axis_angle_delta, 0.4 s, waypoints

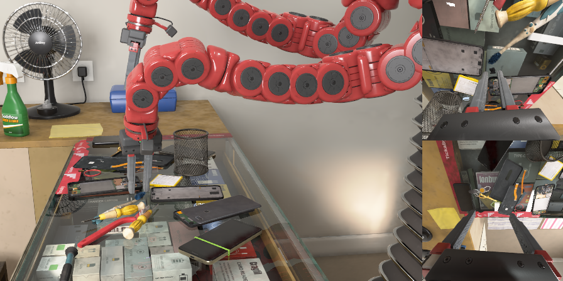R 732 -215 978, 21 -2 -98, 9 100 0, 80. L 713 61 794, 7 -27 -96, 97 23 0, 21. Camera 692 1067 1183, -13 -95 -27, -99 13 0

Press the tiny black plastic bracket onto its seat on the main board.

right position: 0.1 0.1 0.0
left position: 0.0 0.1 -0.1; rotation: 0.09 -0.04 1.00 0.6; gripper: 1.5
